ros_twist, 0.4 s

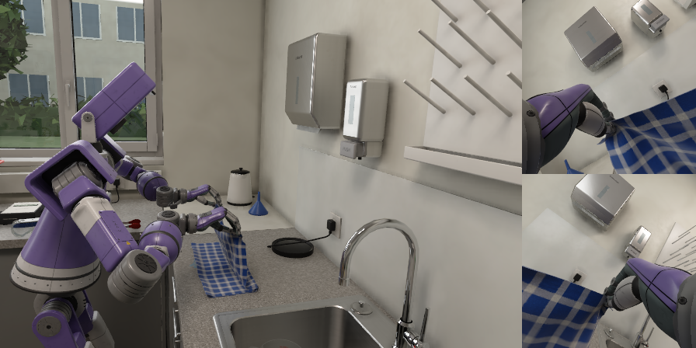R 471 -115 1109, 78 0 -62, 62 0 78, 0, tips 13 42 125, 22 49 125, 3 48 126, -12 47 121. L 471 231 1102, 79 0 -61, -61 -1 -79, 0, tips 15 -41 125, 22 -52 126, 8 -48 126, -13 -47 122. Camera 220 -1231 1524, 28 94 -19, 96 -28 4

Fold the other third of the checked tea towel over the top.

right_twist: {linear: {x: 0.136, y: 0.000, z: 0.044}, angular: {x: -0.01, y: -0.07, z: 0.01}}
right_gripper: {position: 0.000}
right_thumb: {thumb_x: 0.000, thumb_y: 0.000, thumb_z: 0.000}
right_index: {index_x: 0.000, index_y: 0.000, index_z: 0.000}
right_middle: {middle_x: 0.000, middle_y: 0.000, middle_z: 0.000}
right_ring: {ring_x: 0.000, ring_y: 0.000, ring_z: 0.000}
left_twist: {linear: {x: 0.133, y: -0.001, z: 0.040}, angular: {x: 0.02, y: -0.05, z: 0.00}}
left_gripper: {position: 0.000}
left_thumb: {thumb_x: 0.000, thumb_y: 0.000, thumb_z: 0.000}
left_index: {index_x: 0.000, index_y: 0.000, index_z: 0.000}
left_middle: {middle_x: 0.000, middle_y: 0.000, middle_z: 0.000}
left_ring: {ring_x: 0.000, ring_y: 0.000, ring_z: 0.000}
